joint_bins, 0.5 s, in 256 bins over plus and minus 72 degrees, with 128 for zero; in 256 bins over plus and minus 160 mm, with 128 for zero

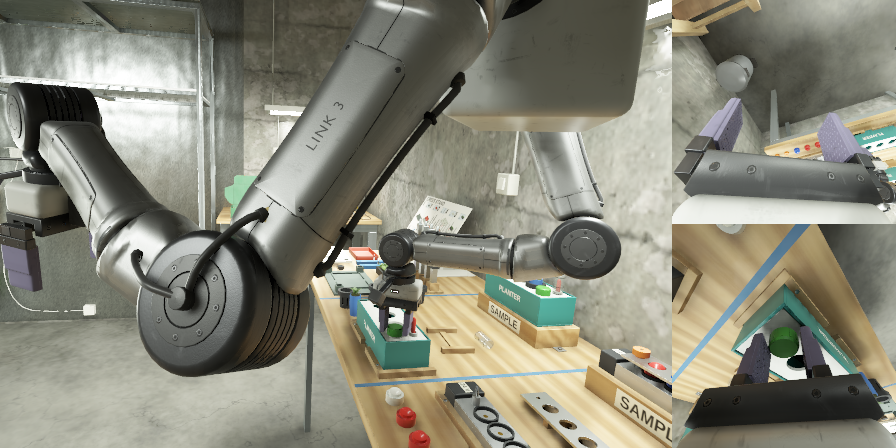R joints -28 -10 4 115 -7 -86 80, 213 -214 976, 0 -1 -100, 100 4 0, 39. L joints 21 21 -8 105 -151 115 22, 495 294 1194, 8 -7 -99, 10 -99 7, 94. Torso joints 683. Base. Camera -4 612 1345, 40 -90 -18, -91 -41 4

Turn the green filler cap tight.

130 162 102 128 146 127 74 105 128 128 128 128 128 128 128 255 128 128 128 128
